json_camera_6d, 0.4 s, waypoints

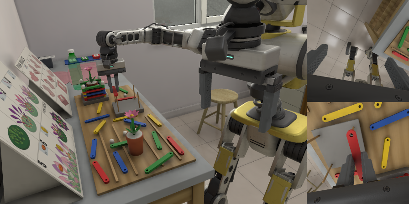R -165 -54 951, 7 90 43, -95 18 -23, 14. L 143 18 406, 7 90 43, -62 -30 72, 110. Base. Camera 1355, -7 -90 -43
{"right": {"position": [-0.165, -0.054, 0.951], "rotation": [0.289, 0.398, -0.870, -0.955, 0.185, -0.233], "gripper": 0.014}, "left": {"position": [0.143, 0.018, 0.406], "rotation": [-0.779, 0.322, -0.537, -0.622, -0.300, 0.723], "gripper": 0.110}, "base": [0.000, 0.000, 0.000]}

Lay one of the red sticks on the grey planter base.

{"right": {"position": [-0.163, -0.022, 0.967], "rotation": [0.290, 0.398, -0.870, -0.955, 0.185, -0.233], "gripper": 0.011}, "left": {"position": [0.143, 0.018, 0.406], "rotation": [-0.779, 0.322, -0.537, -0.622, -0.300, 0.723], "gripper": 0.110}, "base": [0.000, 0.000, 0.000]}
